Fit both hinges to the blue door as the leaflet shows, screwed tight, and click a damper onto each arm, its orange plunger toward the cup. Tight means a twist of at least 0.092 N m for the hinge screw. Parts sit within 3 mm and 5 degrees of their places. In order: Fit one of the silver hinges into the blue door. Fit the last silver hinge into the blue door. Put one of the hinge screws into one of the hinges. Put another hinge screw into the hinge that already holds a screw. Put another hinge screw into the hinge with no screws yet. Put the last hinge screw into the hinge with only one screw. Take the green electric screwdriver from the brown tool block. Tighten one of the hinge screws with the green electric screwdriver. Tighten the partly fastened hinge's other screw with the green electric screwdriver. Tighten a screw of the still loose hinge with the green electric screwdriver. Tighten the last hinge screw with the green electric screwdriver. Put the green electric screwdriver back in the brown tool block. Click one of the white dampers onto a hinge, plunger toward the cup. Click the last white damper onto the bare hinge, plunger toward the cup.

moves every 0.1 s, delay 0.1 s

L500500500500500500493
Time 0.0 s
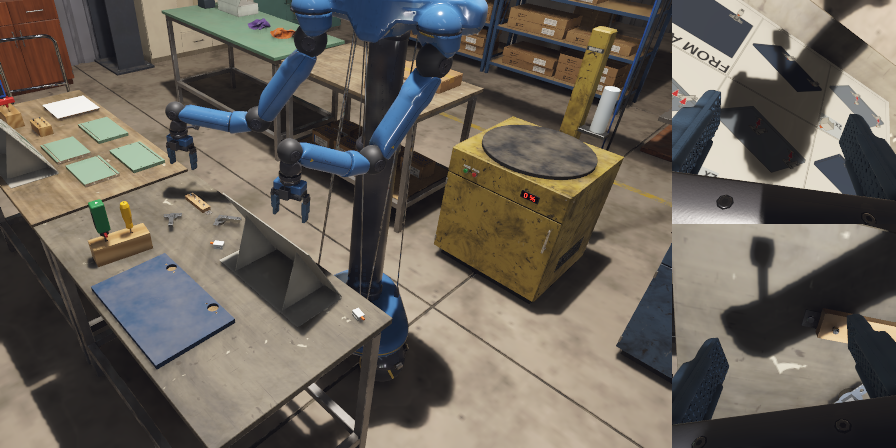C536 R359761704500600500592500460094e439703696 L477735584500600500592500460094e542701623

R507500500 L503500501499501502500
R518501501 L508501503496502506474
R533503502 L518504507496504507500
R547505502 L529507512497506505460
R554505502 L539510516497508503470
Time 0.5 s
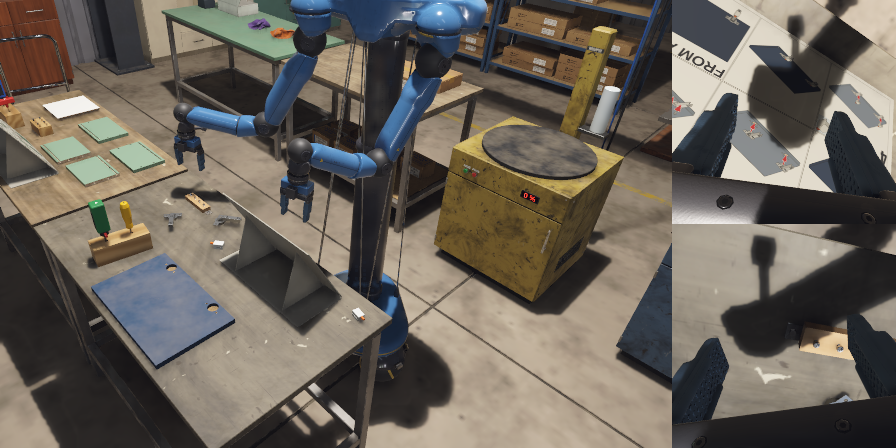C536 R372762704500600500592500460094e452710696 L484737587492600495589505454055e552708628

R555505501 L548512520497510502481
R545505501 L553513522497511500500
R530504501 L554514523498511499500
R515502501 L551514522499511498500
R505502500 L548513521500510497500
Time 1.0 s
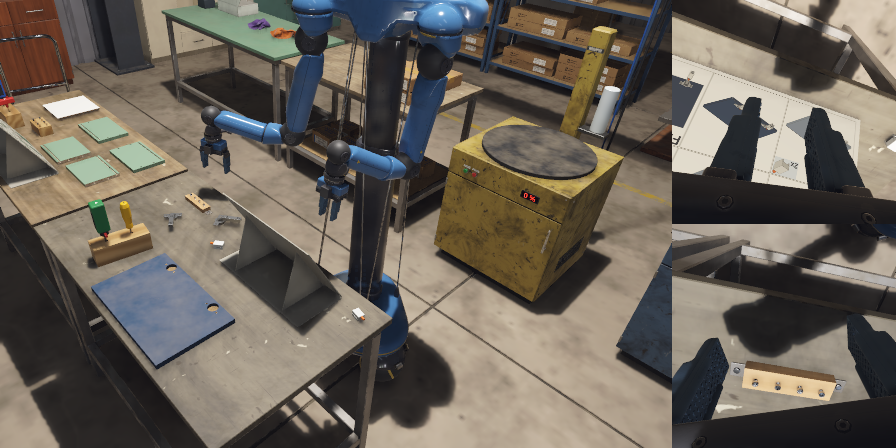C536 R393764704500600500592500460094e470715694 L510743597489599493579504439036e574716641

R500501500 L538510517501508496500
L526507511502505496500
L514504506502503497500
L506502502
L501500500
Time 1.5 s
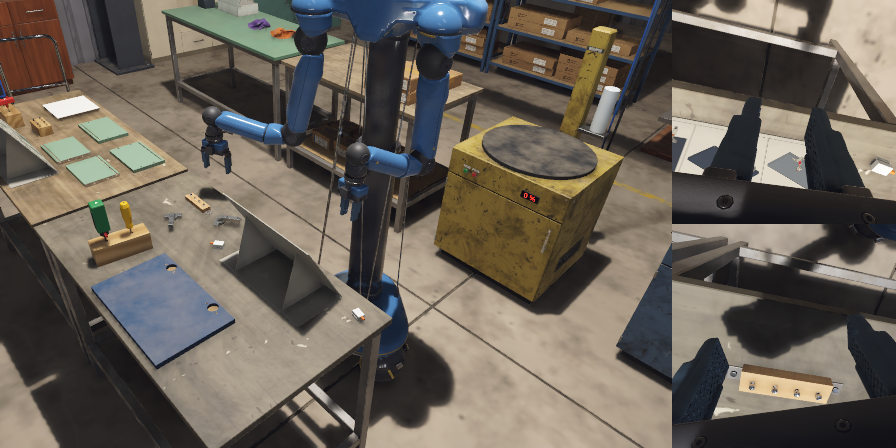C536 R393764705500600500592500460094e472715694 L525747604493600496572502430036e589717651

hold
hold
B500498497
B502494490
B503488480
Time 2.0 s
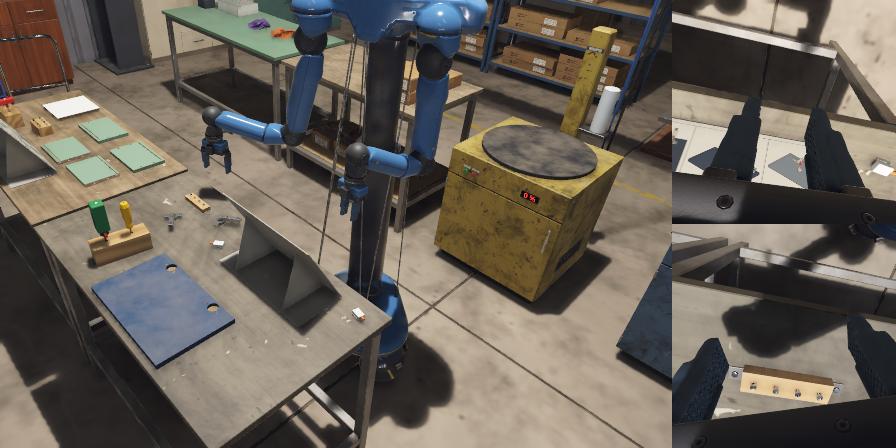C536 R393764706500600500591500459094e471715694 L524747604493600496571502430036e589717651

B505482471
B506475461
B507470453
B507466445
B508462439
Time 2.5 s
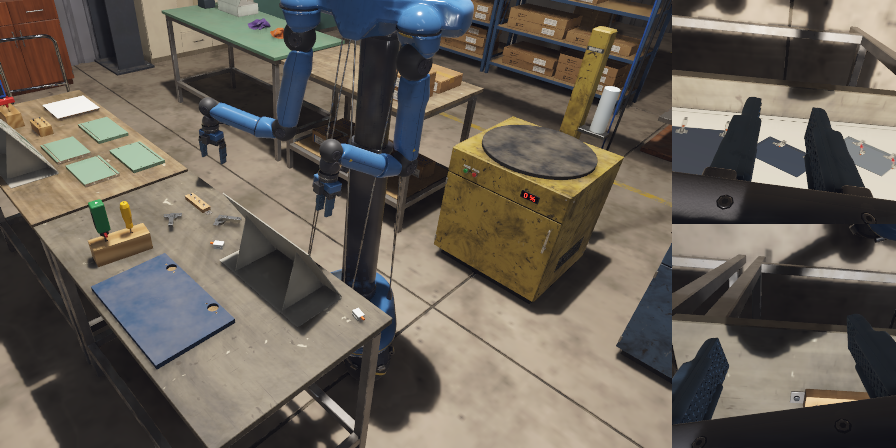C536 R384764729500600500585500447094e462715705 L500747610493600497561502420036e572717648

B509458433
B509455428
B509453424
B510452422
B510451421
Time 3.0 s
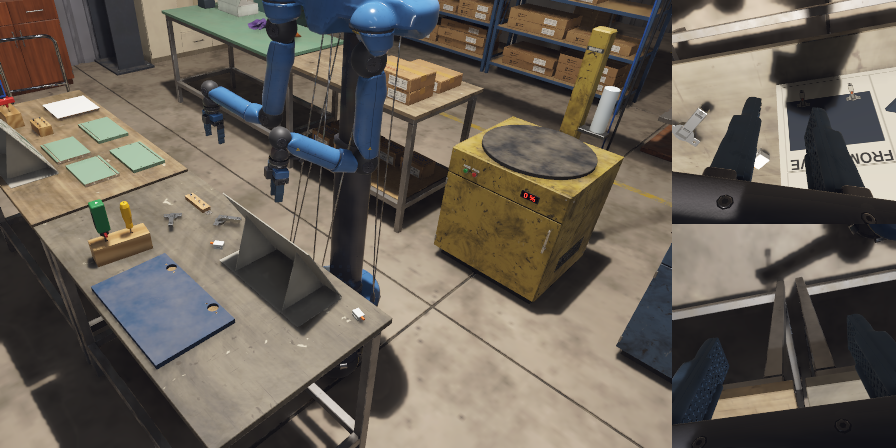C536 R377764783500600500565500424094e443715740 L452747635492600499534502406036e530717650

B510451421
B509452422
B509454425
B509456429
B509459435
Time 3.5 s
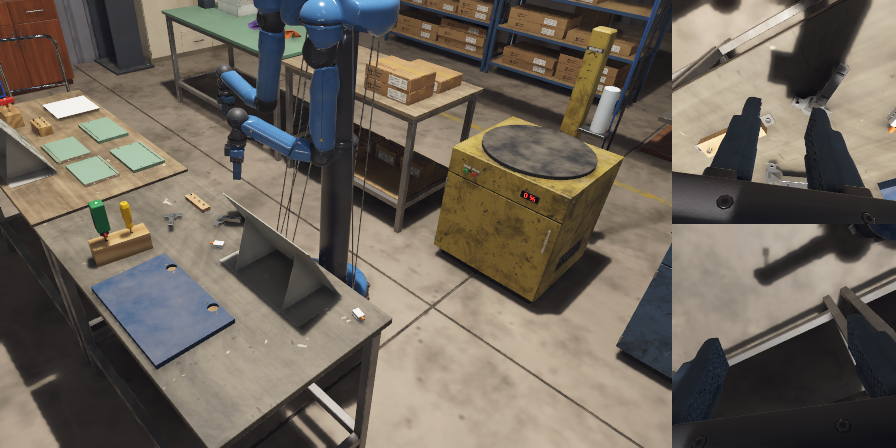C536 R385765831500600500542500409094e437715768 L418747668493600501508501400036e500717660

B508463441
B507468448
B506473455
B505479464
B504484474
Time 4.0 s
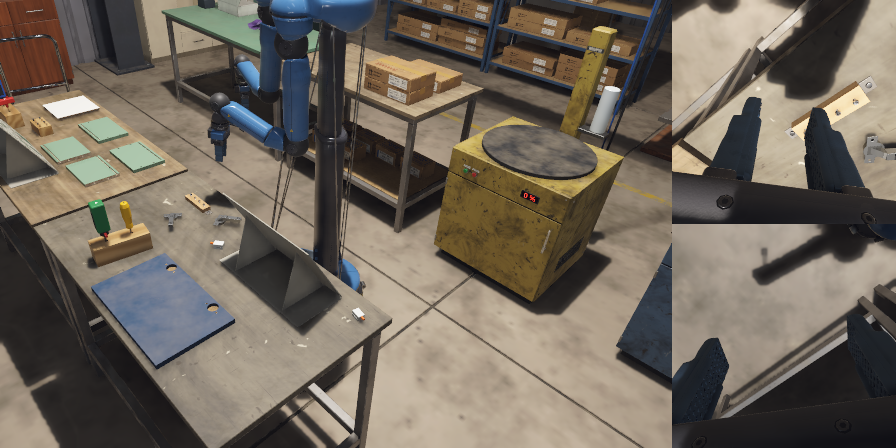C536 R399765866500600500523500403094e438715794 L398747700493600502488501401036e476717675

B503490483
hold
hold
hold
hold
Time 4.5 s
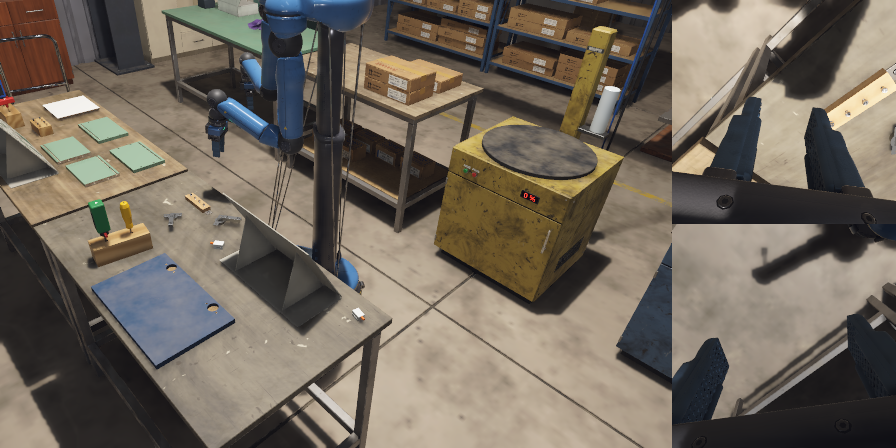C536 R403765872500600500519500402094e439715801 L395747706493600503483501401036e470717680

hold
hold
L503503492
L507507479500500499500
L512509464
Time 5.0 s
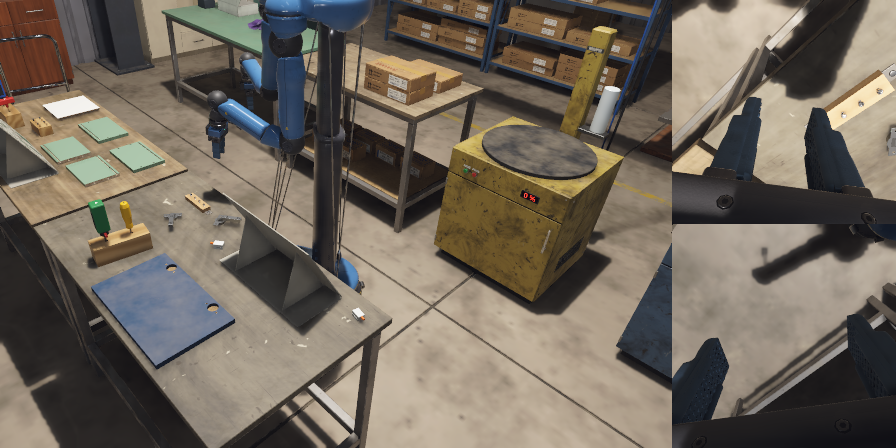C536 R403765872500600500519500402094e439715801 L396748703493600503483501401036e471717679

L516510453499500499500
L518510446
L519510444499500498500
L519509443498499498500
L518510444498499498500
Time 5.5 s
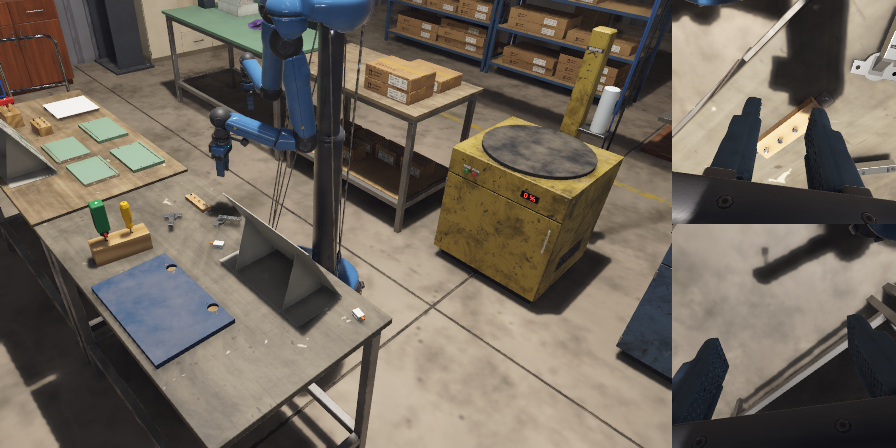C536 R403764871500600500519500402094e439715801 L405753676496600503483502401036e484715682

L518513444498500498500
L518518446498500498500
L515525454498500498500
L512530465
L507527480499500499500
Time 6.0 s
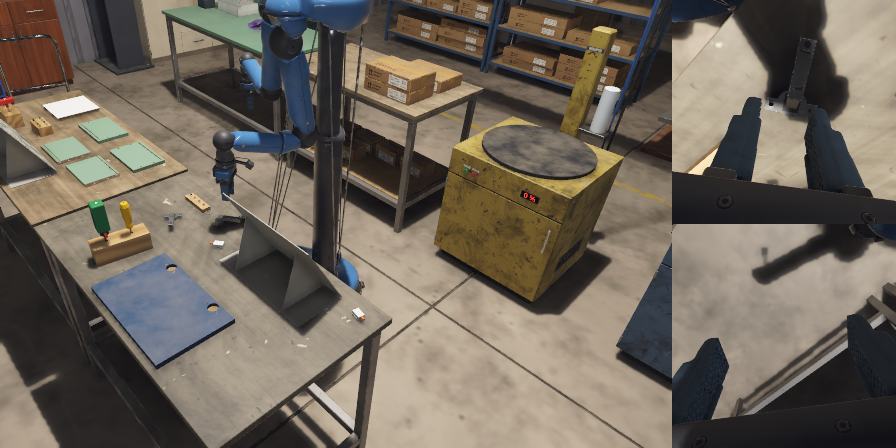C536 R403764871500600500519500402094e439715801 L415765647499600501484501401036e481715691

L502520492499500499500
L500511497
hold
L500500500
hold
L499501500
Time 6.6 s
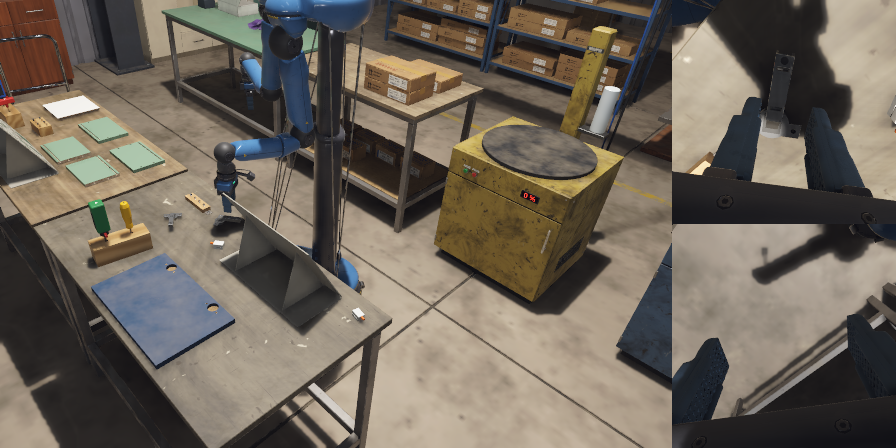C536 R403764872500600500519500402094e439715801 L415771645500600500484500401036e481715691

L494508503
L490517505
L491524504
L494526503500499500500
L497523501
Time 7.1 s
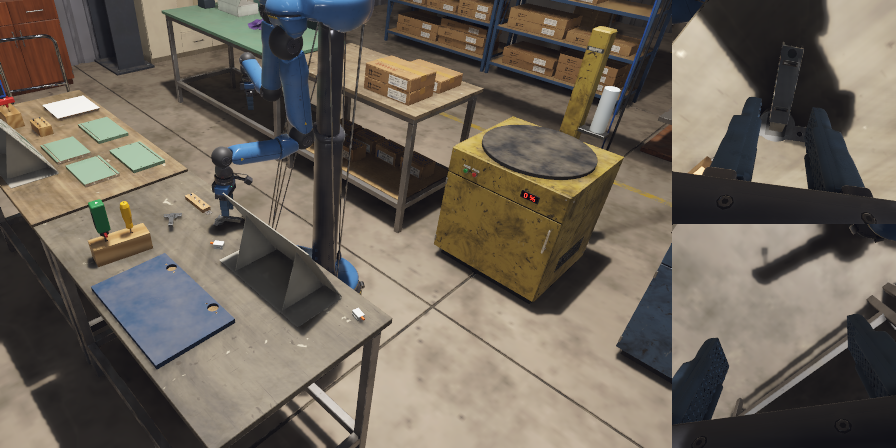C536 R403764872500600500519500402094e439715801 L412778647500600500484500401036e480716689

L499518500
L500510500
hold
hold
L500499500499500500464
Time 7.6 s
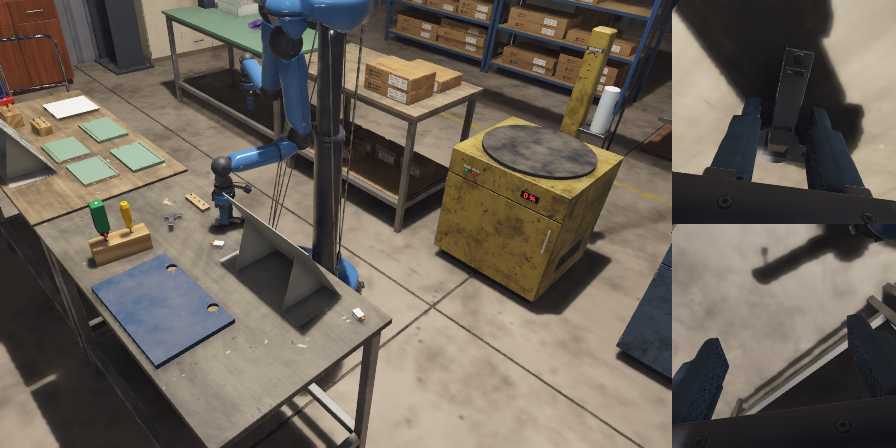C536 R403764871500600500519500402094e439715801 L411786647500600500485500401036e479716688

hold
hold
hold
hold
hold
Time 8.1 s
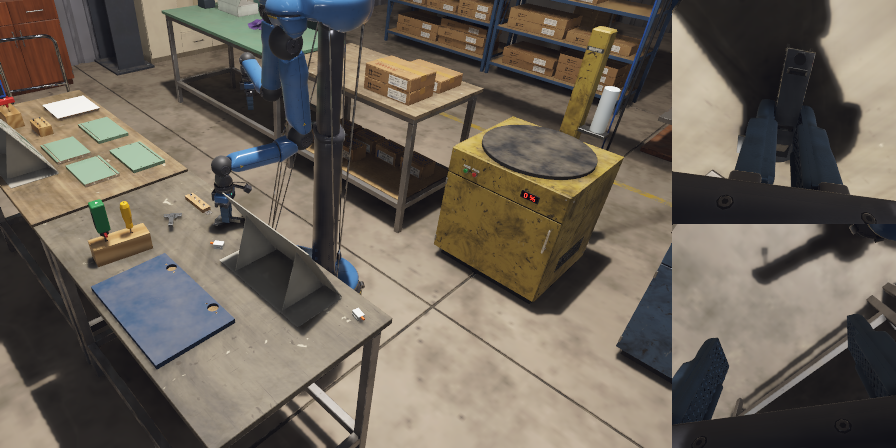C536 R403764871500600500519500402094e439715801 L411786647500600499485499401016e479716688

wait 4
L501500499
hold
hold
hold
L500490500500499500500
L498480497500497500500
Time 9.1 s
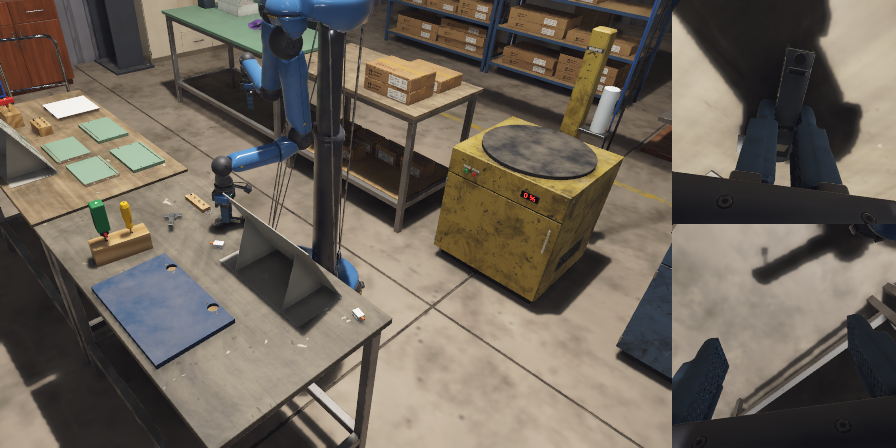C536 R403764871500600500519500402094e439715801 L411785647500600499485499401016e479716688

L491475488501492500500
L483475477501487500500
L475479465500483500500
L468485457500481499500
L465490453500481500500
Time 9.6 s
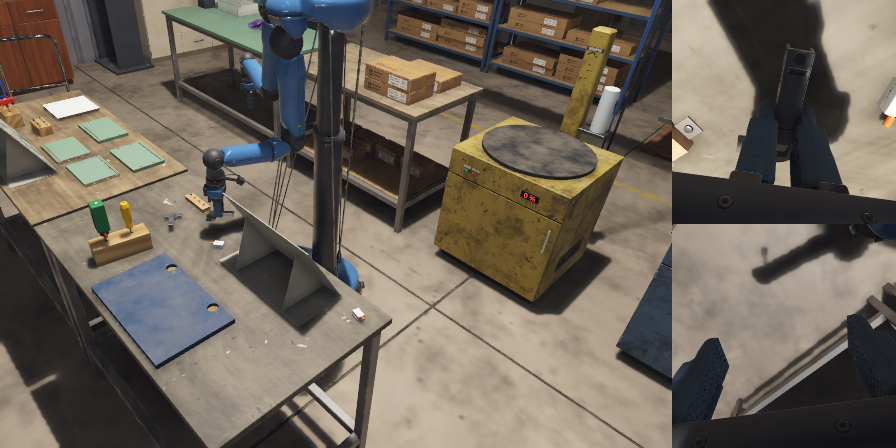C536 R403764872500600500519500402094e439715801 L404774637500600500504500400016e470717683

L465493452500480500500
L466495452499480500500
L466496452499480500500
L466499452499480501500
L466501453500481501500
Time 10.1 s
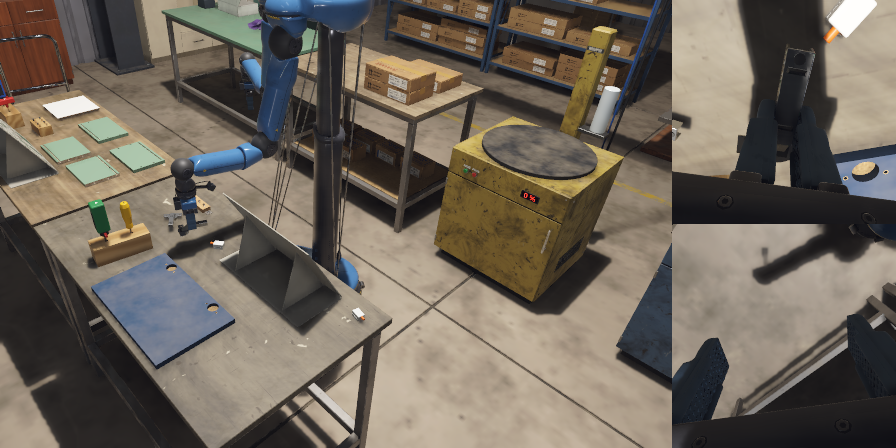C536 R403764871500600500519500402094e439715801 L385771611501600500541500409016e445712663

L469505457500482501500
L472508462499484500500
L481511474499488500500
L490511486499492501500
L497508495499496501500
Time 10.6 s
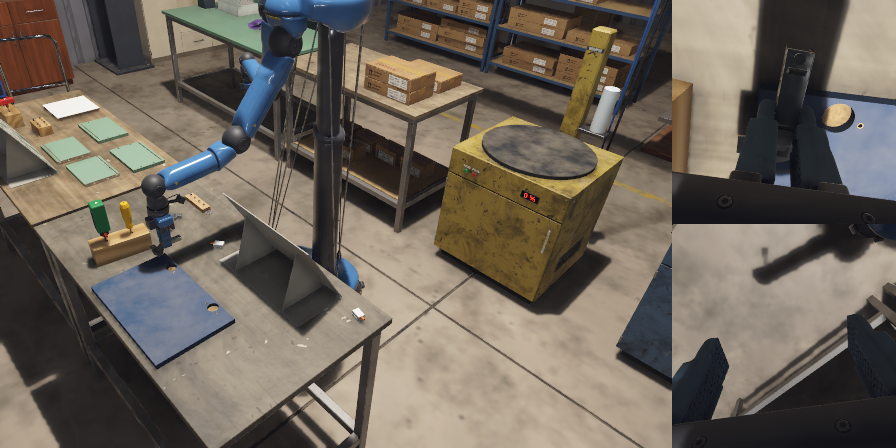C536 R403764871500600500519500402094e439715801 L369774589501600500567500426016e426697643

hold
hold
hold
L510501495
L521502489
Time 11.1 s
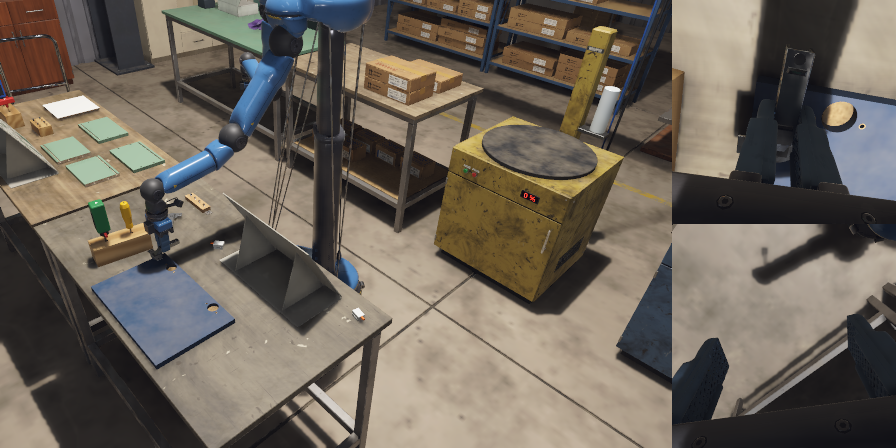C536 R403764872500600500519500402094e439715801 L369776588500600500570500428016e426696641

L529502485501500500500
L531503485
L522507490
L510510496
L502510499
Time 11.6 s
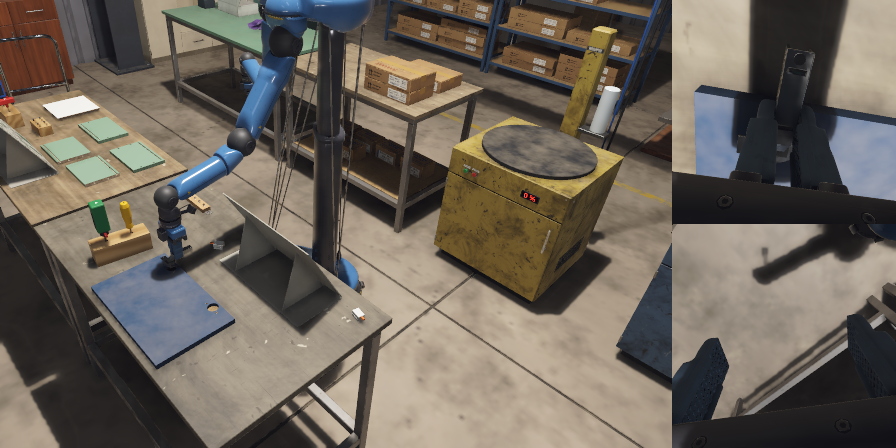C536 R403764871500600500519500402094e439715801 L382778581500600501570500428016e432699640

L499508500
L499506500
L500504500
hold
L500500500
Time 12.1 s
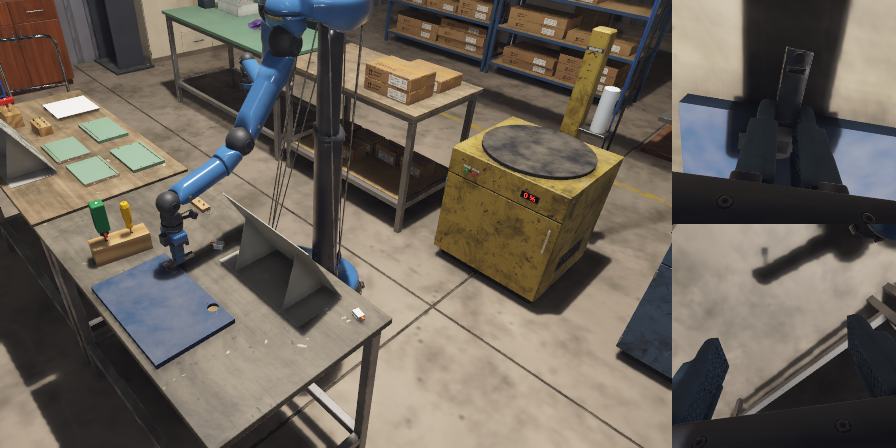C536 R403764871500600500519500402094e439715801 L382783581500600500570500428016e431698638

hold
hold
L500502500
L500503500
L500503500
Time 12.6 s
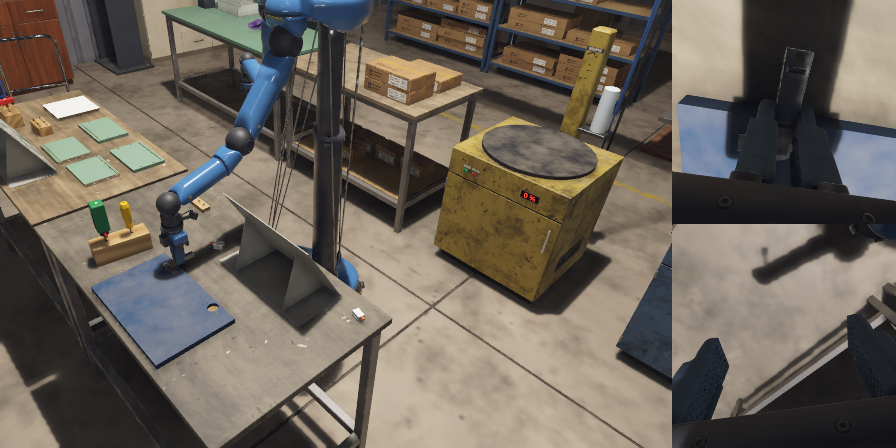C536 R403764871500600500519500402094e439715801 L382784581500600500570500428016e430697638

L500503500
hold
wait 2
L501501501500501500520
hold
L500501501500500500500
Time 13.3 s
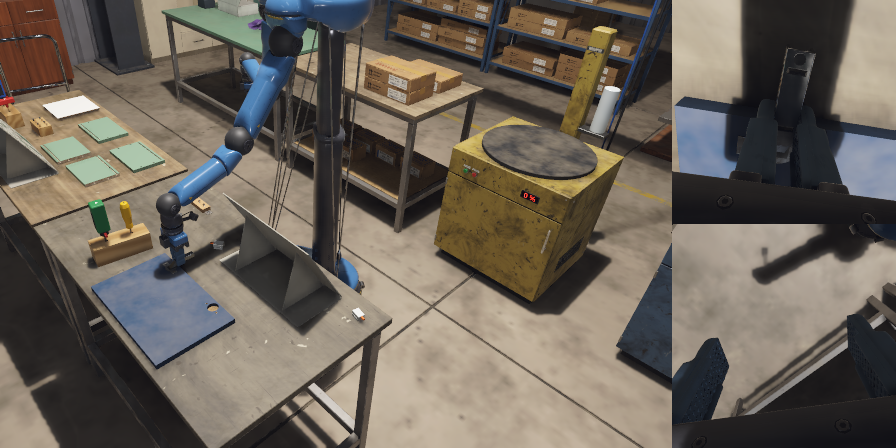C536 R403764871500600500519500402094e439715801 L382784581500600500569500428016e430697638

hold
L500500500
hold
hold
hold
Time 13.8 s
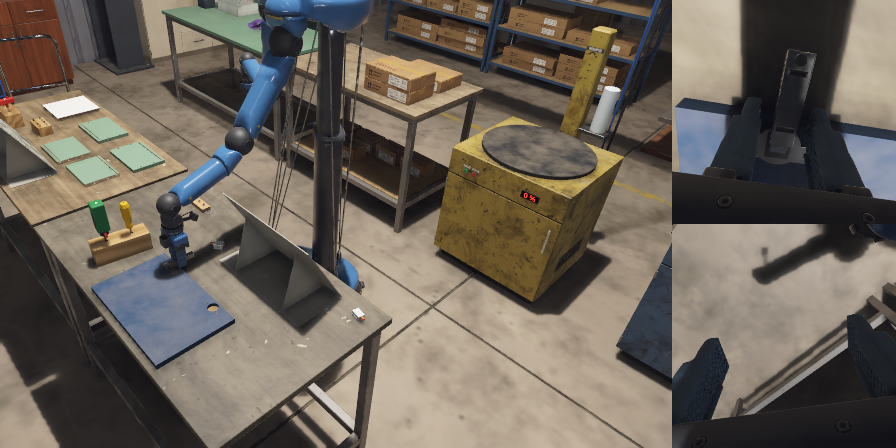C536 R403764871500600500519500402094e439715801 L382785581500600500569500428036e430697638

L501490500
L500480501500501500500
L499475502500508500500
L497474506500517500500
L492475516500526500500
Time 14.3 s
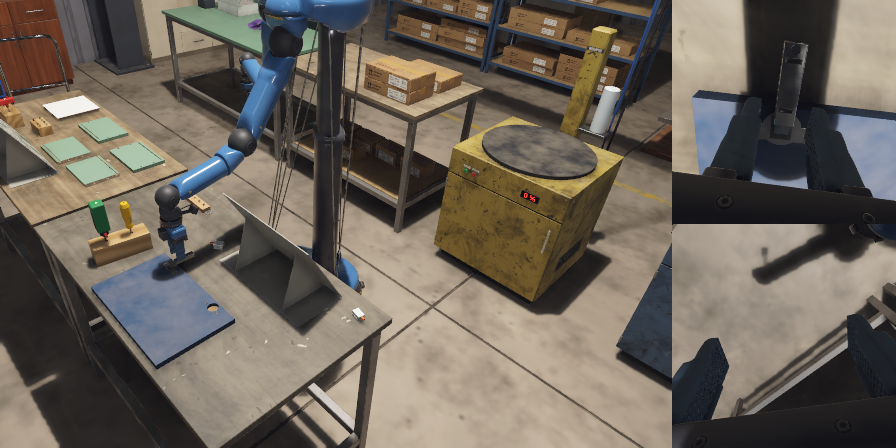C536 R403764871500600500519500402094e439715801 L382776582500600500563500422036e432700640

L486477527500533500500
L482483536501537500500
L480490540501538500500
L480496542500538500500
L479499542500538500500
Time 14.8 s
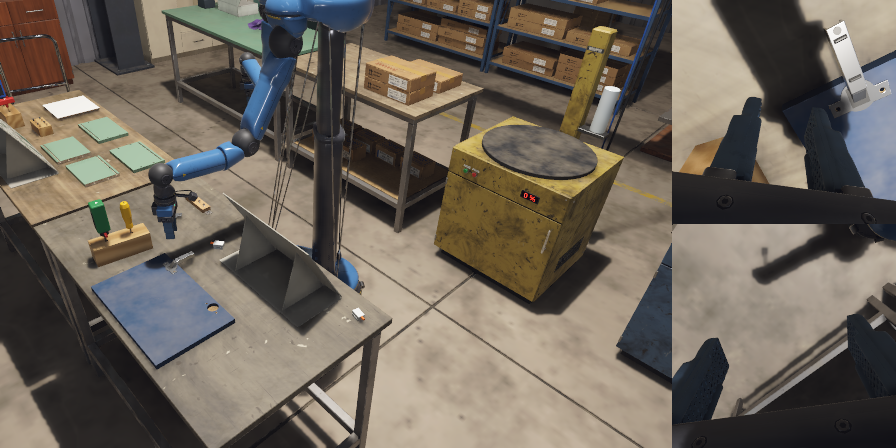C536 R403764872500600500519500402094e439715801 L373767599500600500502500400036e433705650

L479500542500538500500
L479500542500538500500
L480500542501538500500
L479499541501537500500
L480498539501536500500
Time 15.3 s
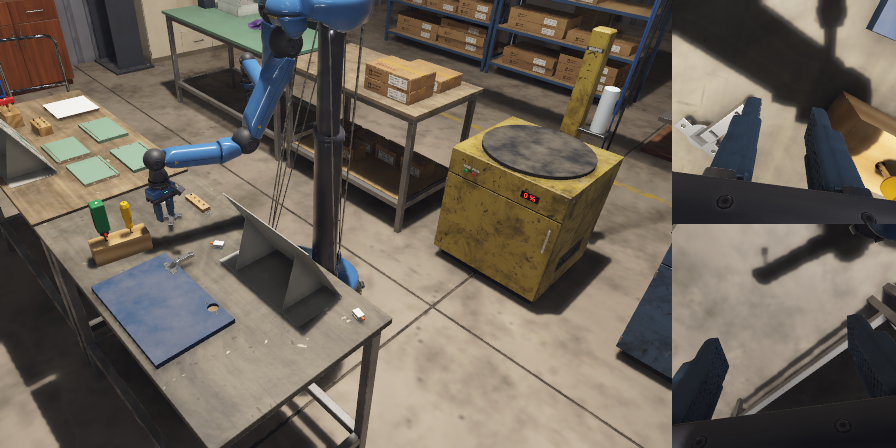C536 R403764871500600500519500402094e439715801 L361766625500600500430500429036e431707662

L482497536500533501500
L487496527500524501500
L492497517500515500500
L496498507501508500500
hold
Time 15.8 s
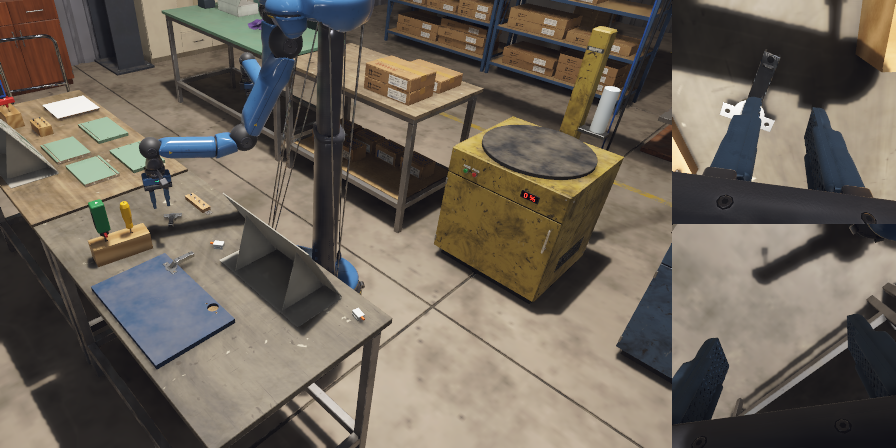C536 R403764872500600500519500402094e439715801 L354765637500600500408500461036e429707666

hold
hold
B499501499
B496506494
B489514485
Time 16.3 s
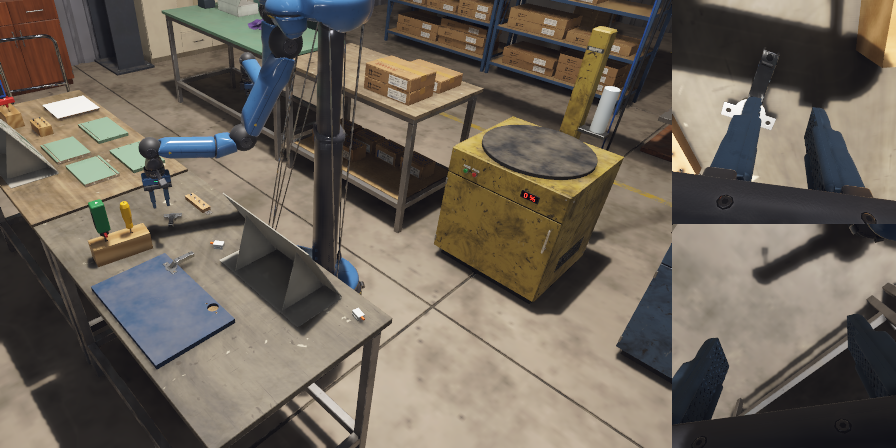C536 R404765871500600500519500402094e439715801 L354765637500600501407500462036e429707666

B481523474
B476530466
B473533462
B473534462
L500500500 B475531465
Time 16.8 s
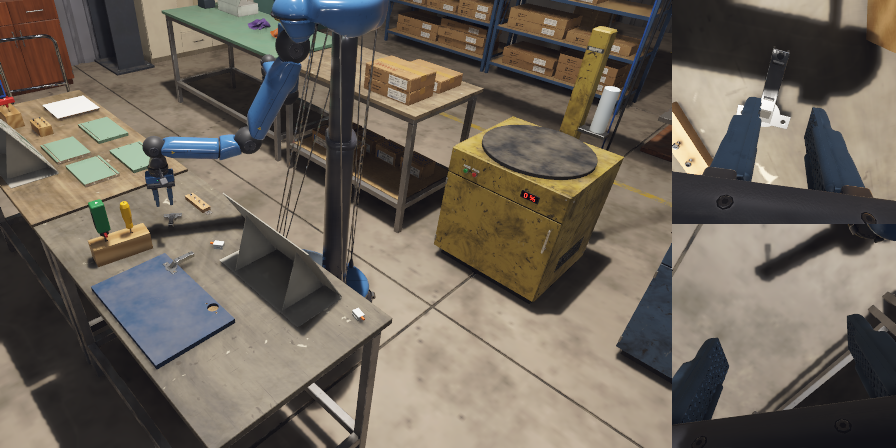C536 R434764866500600500507500400094e458715793 L358765640500600501404500473036e434707660

B480525471
B487515481
B495506492
hold
hold
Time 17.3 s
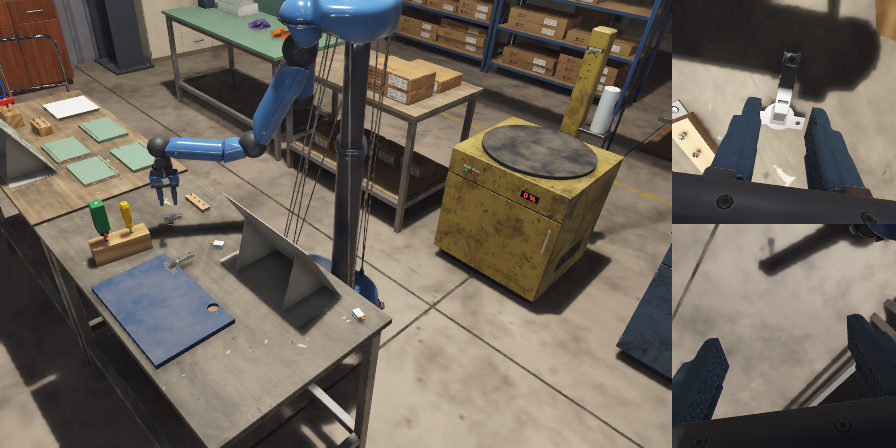C536 R453764861500600500500500400094e475715785 L360765640500600501402500481036e439707655

hold
hold
hold
L502510497 B500500500
L502521498
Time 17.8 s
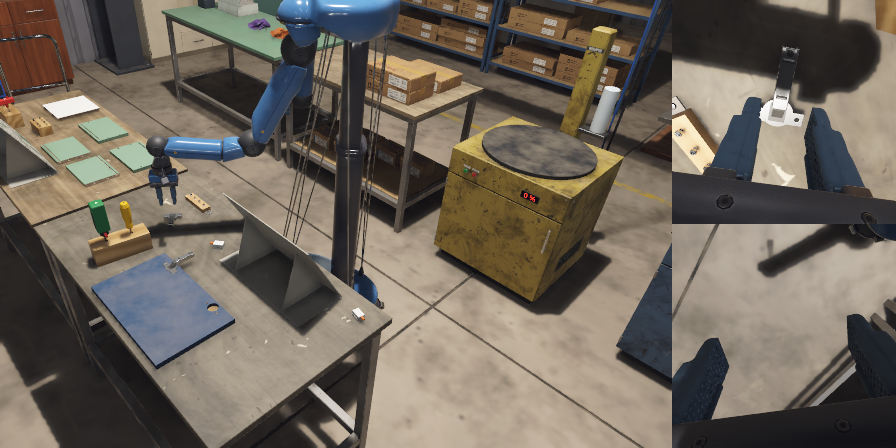C536 R453764861500600500500500400094e474715785 L360765641500600501402500480036e438707655

L501523500
L500519501
L500511500
hold
hold
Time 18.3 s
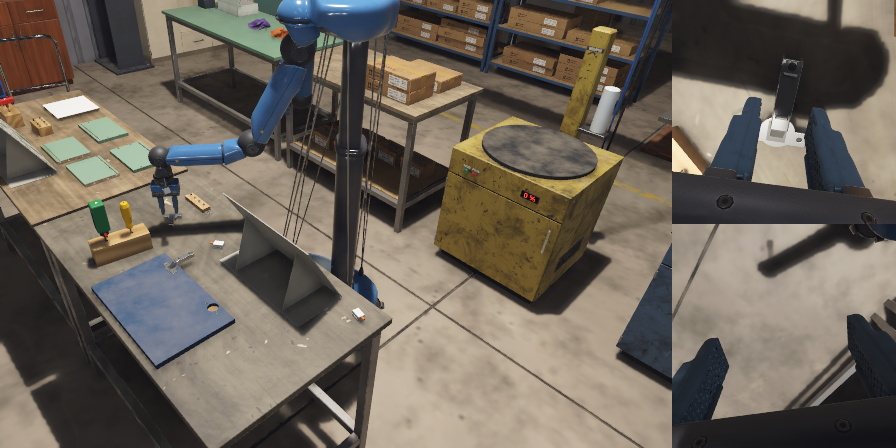C536 R452765862500600500500500400094e474715785 L360775641500600501402501480036e438707655

hold
hold
hold
L499500501
hold
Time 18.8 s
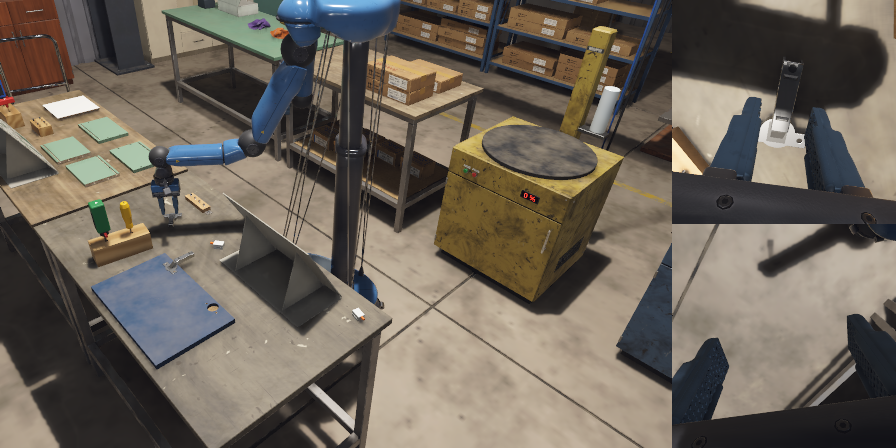C536 R452764862500600500500500400094e474715785 L360775641500600501402500480036e438707655

L500499501
hold
hold
hold
L499505506499500501500
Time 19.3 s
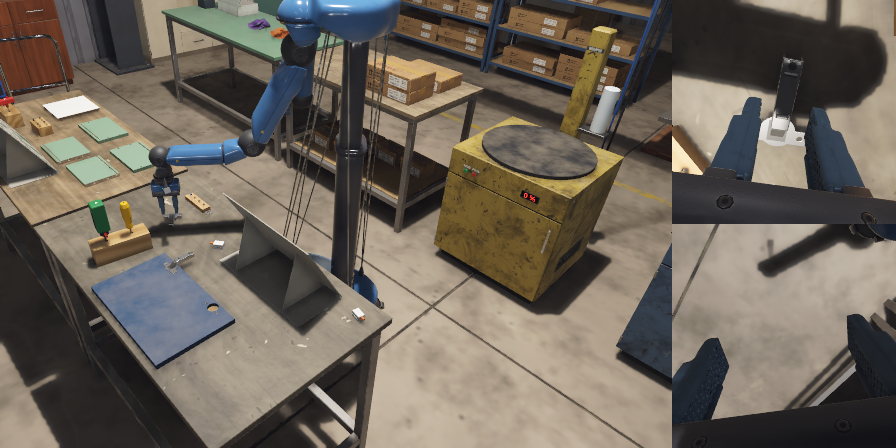C536 R453764862500600500500500400094e474715785 L360775641500600501402500480036e438707655

L497511511
L498517510
L498519505
L499518501
L500515500
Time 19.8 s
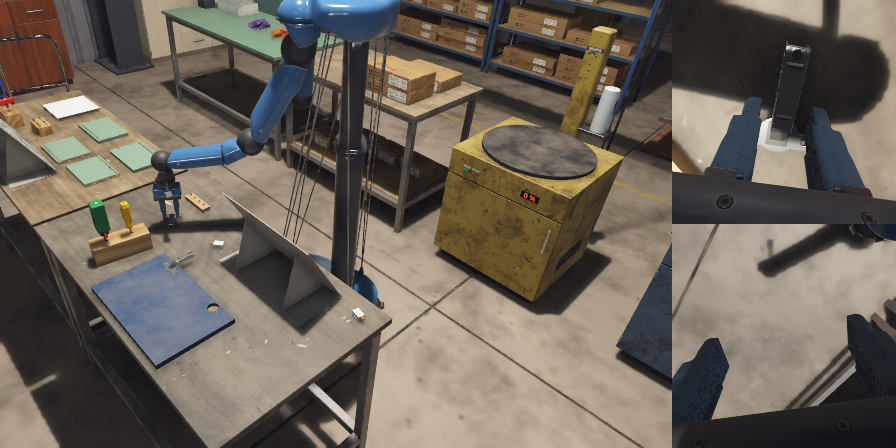C536 R452764862500600500500500400094e474715785 L359783645499600500402499481036e437706656

L501509500
hold
hold
L500499500500500500464
hold
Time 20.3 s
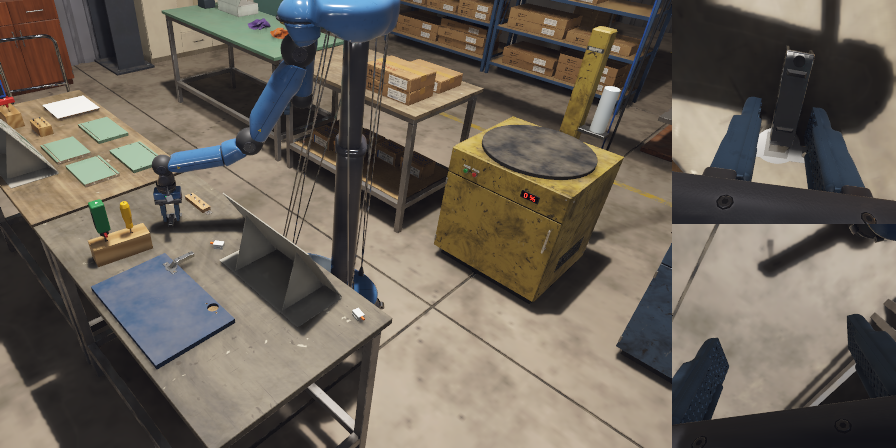C536 R452764862500600500500500400094e474715785 L359786645499600500402499481036e436706656

hold
hold
hold
hold
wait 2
L501491499500499500500
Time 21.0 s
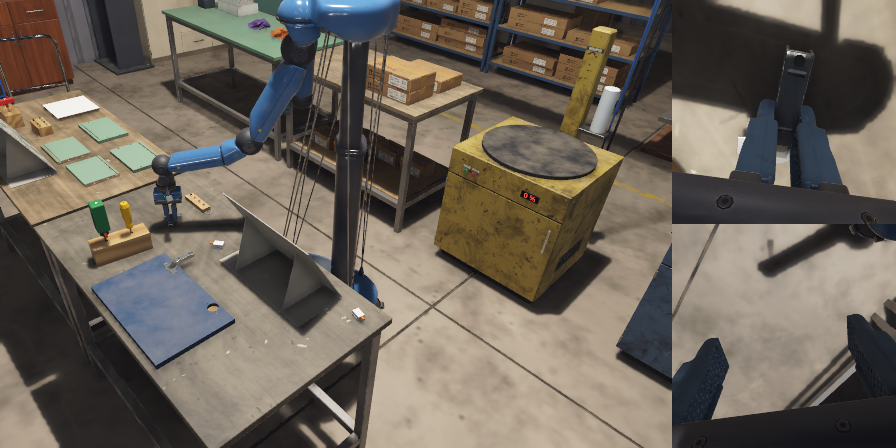C536 R452764862500600500500500400094e474715785 L359786645499600500402499481016e436706656

L502483496500496500500
L507483484500489500500
L513487470500482500500
L517490455500476500500
L518492445500472500500
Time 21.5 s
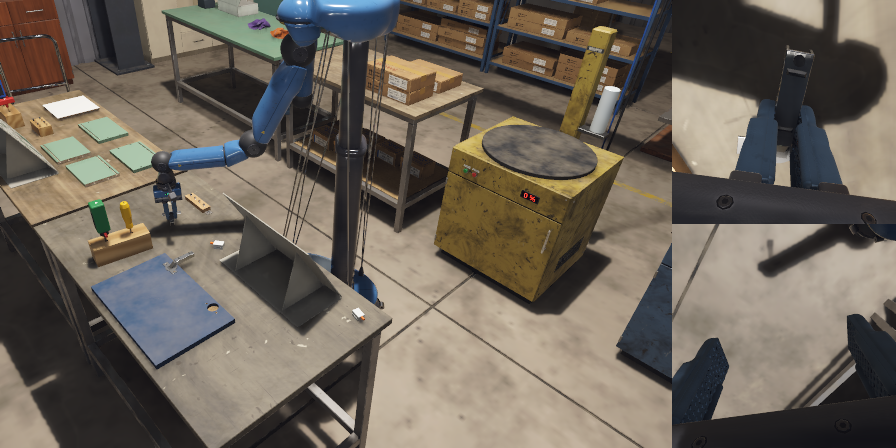C536 R452765862500600500500500400094e474715785 L362779638499600500406499465016e440708654

L518493441500469500500
L516492440500469500500
L515491440500469499500
L515490440500469499500
L515489440500469500500
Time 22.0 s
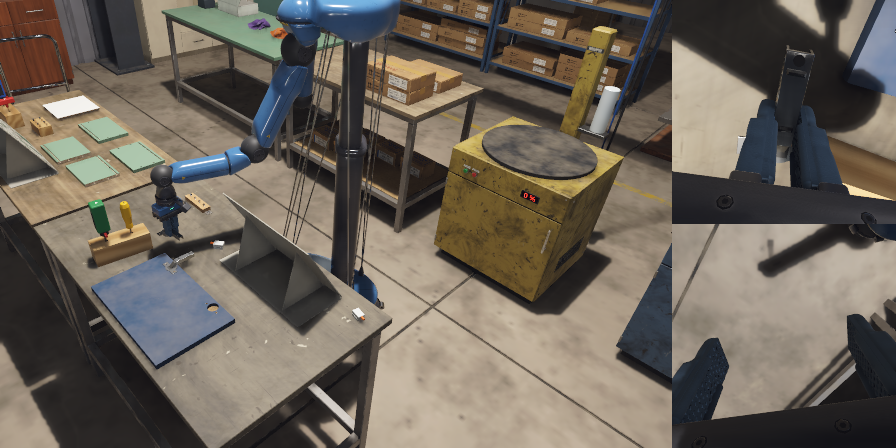C536 R452764862500600500500500400094e474715785 L372774602500600500445500416016e441706640

L517489441500469500500
L520488442499469500500
L523489443499469500500
L528491445500470500500
L533494448500470500500
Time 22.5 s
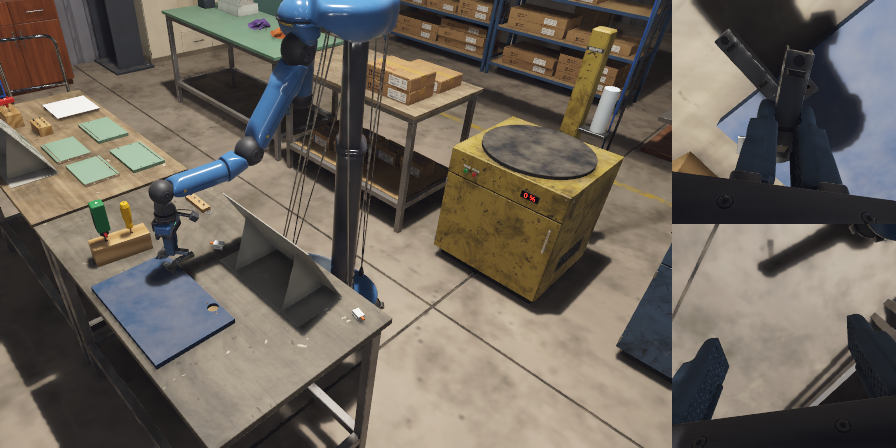C536 R452764862500600500500500400094e474715785 L381769573500600500496500400016e440700627

L540499453500469500500
L544504458499469500500
L545511465499471500500
L542515472500474500500
L530516483500480500500
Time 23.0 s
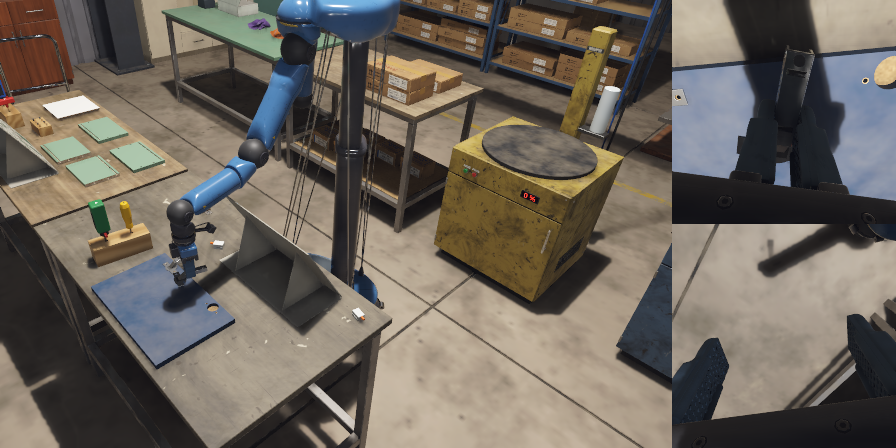C536 R453764862500600500500500400094e474715785 L405772547500600500556500417016e448695612

L517513491499487500500
L507507497499494500500
hold
hold
hold
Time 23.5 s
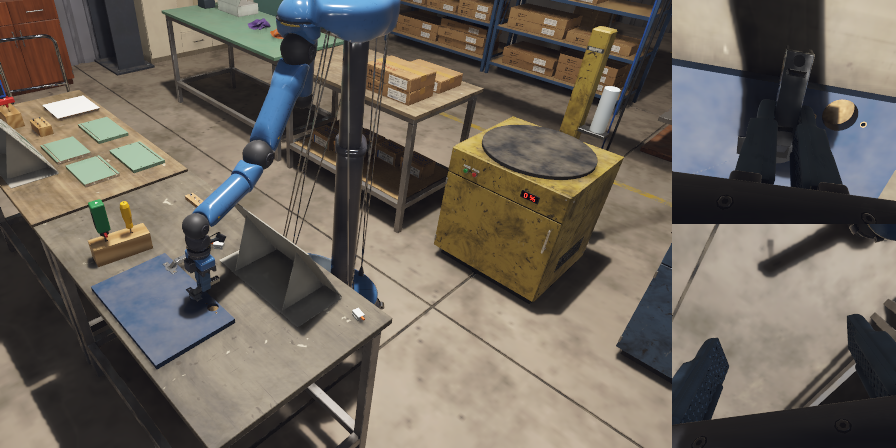C536 R452764862500600500500500400094e474715785 L412776543499600499569500428016e450695610

L511500495
L522501489
L529502486501500500500
L531503485
L522507490500499499500
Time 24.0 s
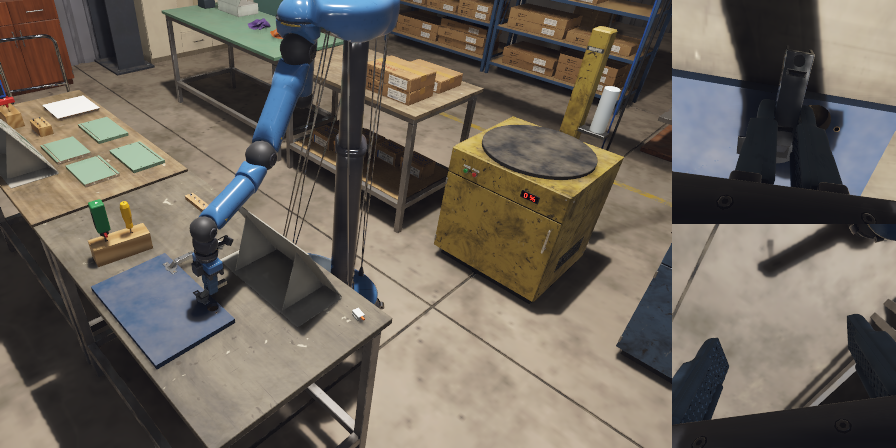C536 R452764862500600500500500400094e474715785 L420777539499600500569500428016e453694608

L510510496
L502510499
L500507500
L500505501
L500505500
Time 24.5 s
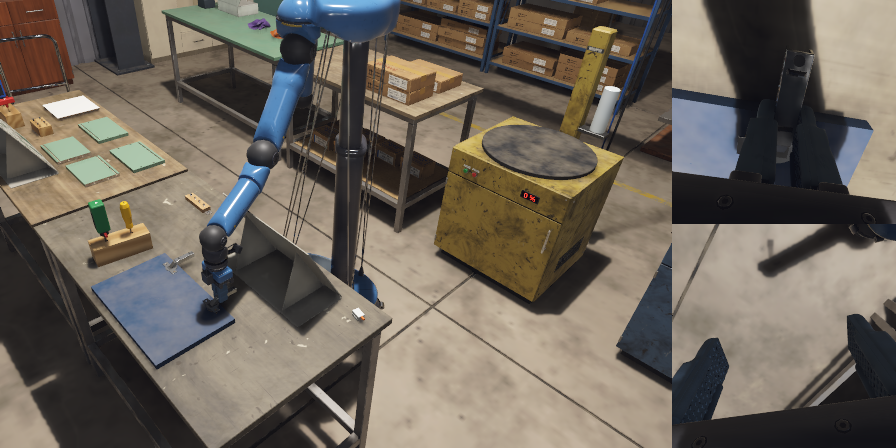C536 R452764862500600500500500400094e474715785 L426781536500600500570500428016e454691604

L500503500
hold
hold
hold
hold
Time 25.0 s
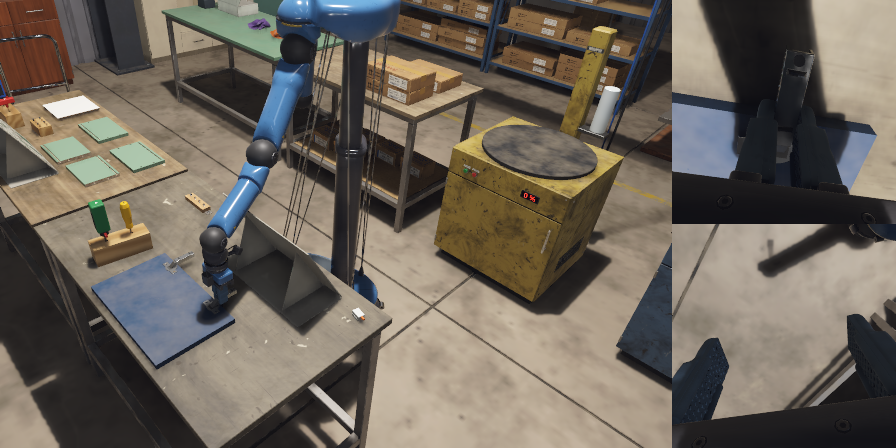C536 R452764862500600500500500400094e474715785 L426783536500600500570500428016e454690603

hold
hold
L501499499
hold
hold
L500501499
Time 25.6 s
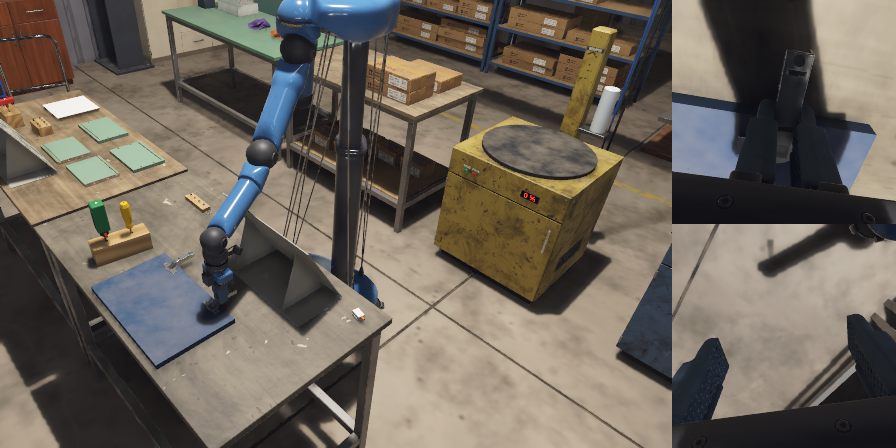C536 R452764862500600500500500400094e474715785 L426783536500600500570500428016e454690603

L500503500
L500503500
L500504500
hold
hold
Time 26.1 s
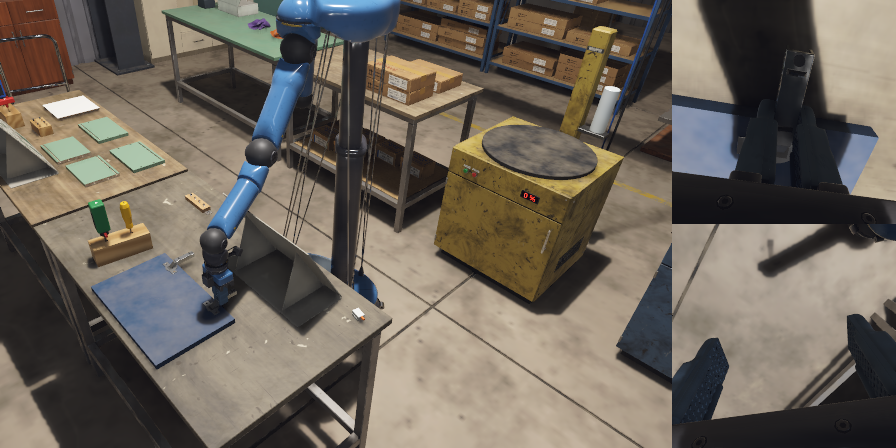C536 R453764862500600500500500400094e474715785 L426784536500600500570500428016e453689602

hold
L500500500500500500520
hold
hold
hold
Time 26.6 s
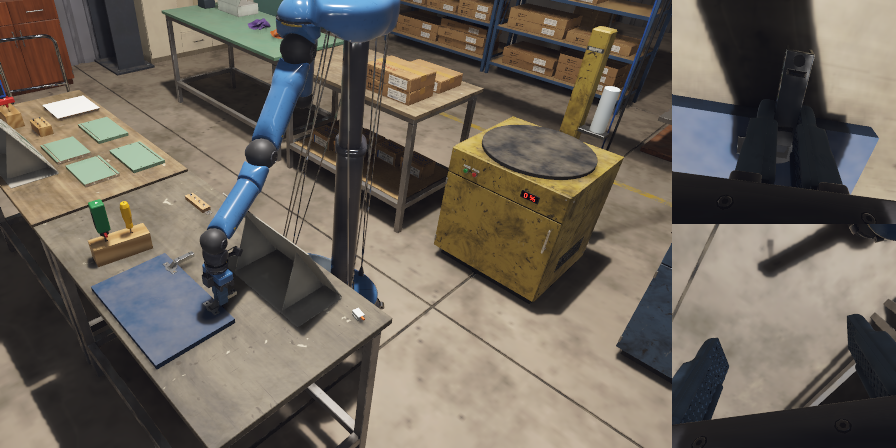C536 R452764862500600500500500400094e474715785 L426784536500600500570500428016e453689602

hold
L500499500
hold
hold
hold
